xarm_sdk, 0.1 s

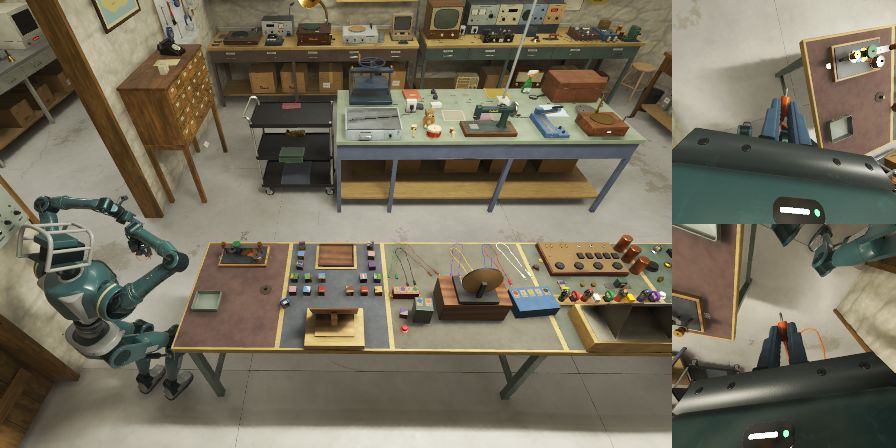R 326 -71 1123, 7 16 -98, -85 53 3, 11. L 443 113 1153, 40 -18 -90, 0 -98 19, 11. Base. Camera -269 -1489 2500, 62 34 -71, 46 -89 -2
right.set_servo_cartesian([325.6, -70.8, 1123.1, 178.2, 10.0, -122.0])
right.set_gripper_position(89)
left.set_servo_cartesian([442.7, 113.0, 1153.3, 167.8, -23.2, 4.9])
left.set_gripper_position(89)
base.move(0.0, 0.0, 0.0)

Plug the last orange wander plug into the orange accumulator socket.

right.set_servo_cartesian([325.9, -70.8, 1123.1, 178.2, 10.0, -122.0])
right.set_gripper_position(0)
left.set_servo_cartesian([443.2, 113.1, 1153.0, 167.8, -23.1, 4.9])
left.set_gripper_position(0)
base.move(41.5, 23.5, -0.7)
